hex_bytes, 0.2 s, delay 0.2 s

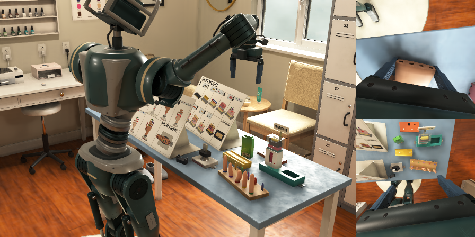R 265 379 1499, 0 100 0, 71 0 -70, 110. L -331 794 2144, 2 100 1, -28 0 96, 91. Base. Camera 806, 0 35 94, 100 -1 0

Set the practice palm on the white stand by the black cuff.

8008008008008008000007F87FF7C7800800800349800800800
